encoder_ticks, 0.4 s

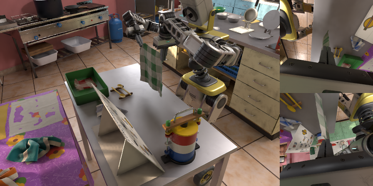R joints -45 79 73 128 140 -84 -49, 267 -246 292, 4 76 -64, -100 6 0, 2. L joints 109 20 -73 114 116 -95 4, 289 -1 296, -1 -14 -99, 100 -9 0, 2. Torso joints 427. Base. Camera 920 800 757, -43 -71 -56, -84 53 -4
1531,2943,2876,3503,3646,1089,1493,2,3290,2277,1214,3340,3367,968,2092,2,427,0,0,2048

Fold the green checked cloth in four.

1537,2983,2860,3557,3633,1160,1543,0,3276,2346,1228,3387,3379,950,2073,0,427,0,0,2048
